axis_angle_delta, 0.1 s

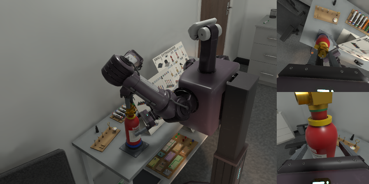R 398 148 151, 47 81 -34, 87 -50 1, 110. L 401 152 320, 1 0 -100, 35 -94 0, 36. Base. Camera -350 924 1084, 56 -63 -54, -77 -63 -7

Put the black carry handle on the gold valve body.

right position: -1.0 -1.4 0.6
left position: -0.1 -0.1 1.4; rotation: -0.10 -0.90 -0.42 0.1
base: 0.0 0.0 0.0
